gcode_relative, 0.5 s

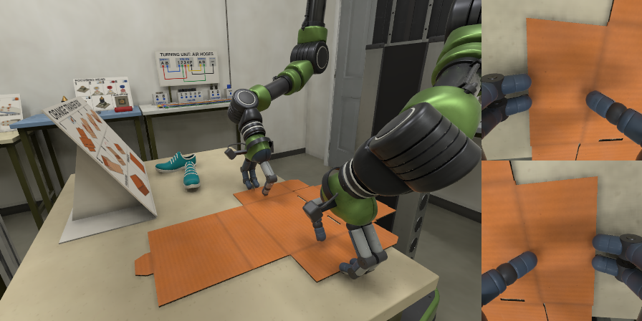R 470 -84 788, 5 11 -99, -20 -97 -12, 51, tips 0 -32 129, 12 36 132, -12 36 133. L 525 173 789, 0 -13 -99, -20 -97 12, 50, tips 0 31 129, 12 -36 132, -12 -36 133. Base. Camera 843 359 1086, -55 -77 -34, -80 59 -5

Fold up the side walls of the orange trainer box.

T1 G91 G1 X0.9 Y3.1 Z13.2 A-7.3 B1.7 C-0.1 S34.3
T1 M100 (index) 0.0 -4.6 -3.3
T1 M100 (middle) 0.0 -5.0 -3.0
T2 G91 G1 X-0.8 Y-3.7 Z12.6 A7.8 B-1.7 C0.0 S34.0
T2 M100 (index) 0.0 4.6 -2.8
T2 M100 (middle) 0.0 5.8 -3.3
